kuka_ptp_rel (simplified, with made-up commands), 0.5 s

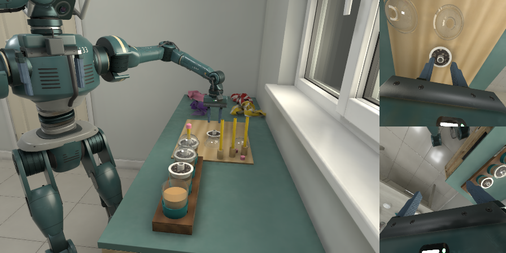R joints 123 38 -90 112 -58 98 -103, 349 -121 391, 0 0 -100, 0 100 0, 110. L joints 75 103 -95 94 -88 71 -62, 276 603 106, -1 0 -100, -80 -61 1, 40. Torso joints 410. Base. Camera 1018 -344 530, -65 67 -36, 72 70 1

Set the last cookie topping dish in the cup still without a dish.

R: PTP_REL {A1 -0.09, A2 0.03, A3 -0.06, A4 0.20, A5 -0.11, A6 -0.15, A7 0.09}
L: PTP_REL {A1 1.84, A2 0.10, A3 -3.32, A4 -3.05, A5 1.00, A6 -1.42, A7 -3.48}
SET_torso({t1 1.3})
